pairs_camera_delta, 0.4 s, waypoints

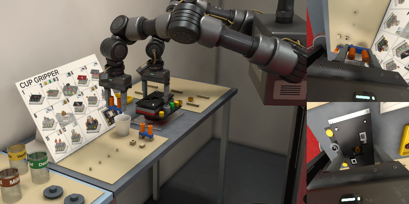R 9 -22 1723, 0 92 38, -86 -19 48, 89. L -133 14 1486, 0 93 38, -85 -20 48, 55. Base. Camera 728, 0 -92 -38

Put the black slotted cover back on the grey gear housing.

R: position x=+0 y=-1 z=+2 rotation rx=+0.0 ry=+0.4 rz=-0.1 grip=-7 | L: position x=+0 y=+0 z=+0 rotation rx=+0.0 ry=-0.1 rz=-0.1 grip=-6 | base forward=+0 left=+0 turn_left=+0.0
